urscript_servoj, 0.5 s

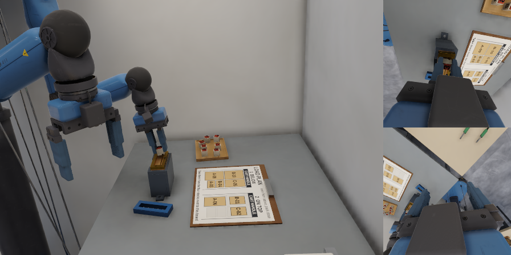R joints -21 50 62 0 -111 21, 650 2 293, 0 0 -100, 0 -100 0, 94. L joints 19 -5 114 -4 -100 112, 406 340 121, 12 10 -99, 74 65 16, 21. Torso joints 817. Base. Camera 1179 -246 557, -68 64 -36, 71 70 -9
servoj([-0.3637, 0.8701, 1.0750, 0.0001, -1.9454, 0.3639]) # right
rq_move(0) # right
servoj([0.3263, -0.0922, 1.9865, -0.0618, -1.7477, 1.9491]) # left
rq_move(198) # left
set_torso([0.817])
set_base([0.000, 0.000, 0.0000])

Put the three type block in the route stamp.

servoj([0.3693, -0.0190, 1.8917, -0.0053, -1.8502, 1.9195]) # left
rq_move(225) # left
